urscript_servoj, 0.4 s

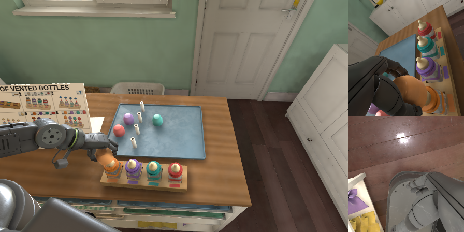R joints 0 27 -72 36 -28 11 -127, 181 -242 505, 47 68 -56, -40 -40 -83, 81, tips 13 -10 103, 18 89 104, 3 90 105, -11 90 102, -24 88 86. L joints 81 107 -115 127 91 -28 -31, 308 364 931, -2 1 -100, -76 65 2, 47, tips 12 -7 104, 20 -66 105, 6 -67 105, -8 -36 47, -18 -35 43. Torso joints 800. Base. Head 22 48. Camera 123 31 1468, 62 25 -74, 38 -93 0
servoj([0.0051, 0.4703, -1.2577, 0.6201, -0.4938, 0.1935, -2.2221]) # right
rq_move(0) # right
set_thumb([0.013, -0.010, 0.103]) # right
set_index([0.018, 0.089, 0.104]) # right
set_middle([0.003, 0.090, 0.105]) # right
set_ring([-0.011, 0.090, 0.102]) # right
set_little([-0.024, 0.088, 0.086]) # right
servoj([1.4104, 1.8673, -2.0129, 2.2110, 1.5797, -0.4932, -0.5433]) # left
rq_move(105) # left
set_thumb([0.012, -0.007, 0.104]) # left
set_index([0.020, -0.066, 0.105]) # left
set_middle([0.006, -0.067, 0.105]) # left
set_ring([-0.008, -0.036, 0.047]) # left
set_little([-0.018, -0.035, 0.043]) # left
set_torso([0.800])
set_base([0.000, 0.000, 0.0000])
set_head([0.3857, 0.8376])

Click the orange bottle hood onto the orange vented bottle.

servoj([0.0047, 0.4687, -1.2555, 0.6172, -0.4938, 0.1951, -2.2242]) # right
servoj([1.3449, 1.7565, -2.1214, 2.1403, 1.4078, -0.3072, -0.4268]) # left
rq_move(153) # left
set_thumb([0.015, -0.041, 0.097]) # left
set_index([0.019, -0.050, 0.102]) # left
set_middle([0.005, -0.052, 0.101]) # left
set_ring([-0.008, -0.035, 0.048]) # left
set_base([0.000, 0.000, 0.0003])
set_head([0.3878, 0.8378])
